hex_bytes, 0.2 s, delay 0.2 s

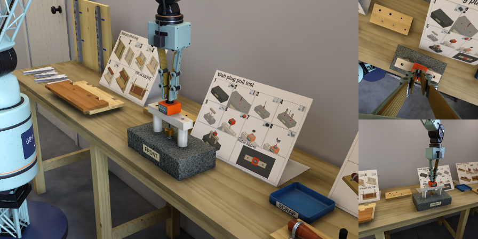R -30 522 1452, 0 100 0, 78 0 -63, 17. Base. Camera 766, 0 39 92, 100 -1 0

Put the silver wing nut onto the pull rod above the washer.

8008008008007FFBEEFF9800800800
